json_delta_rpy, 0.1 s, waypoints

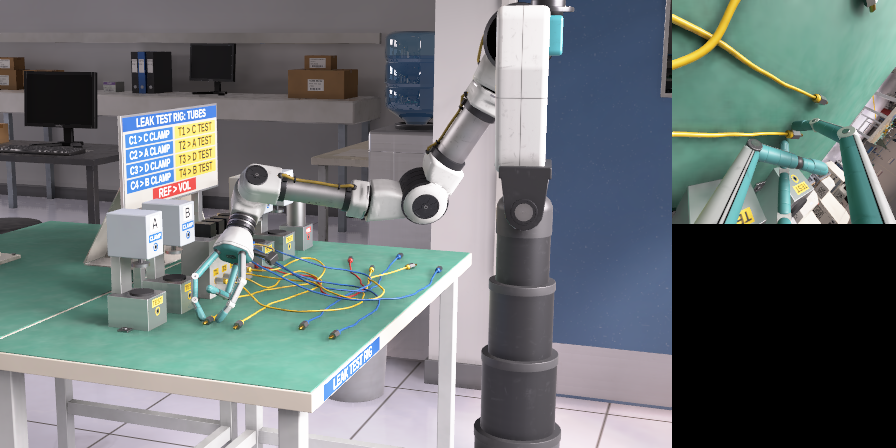R 608 -16 4, 8 67 -74, 9 74 67, 49, tips 0 53 154, 17 10 199, -17 10 199. Base. Camera -22 1854 562, 20 -96 -18, -98 -20 0

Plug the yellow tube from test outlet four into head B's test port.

{"arm": {"position": {"x": -0.4, "y": 0.0, "z": 0.5}, "rotation": {"roll": -0.2, "pitch": 0.4, "yaw": -0.1}, "grip": 0.22, "thumb": {"thumb_x": 0.0, "thumb_y": -0.1, "thumb_z": 0.0}, "index": {"index_x": -8.0, "index_y": -5.0, "index_z": -1.0}, "middle": {"middle_x": 8.0, "middle_y": -5.0, "middle_z": -1.0}}}
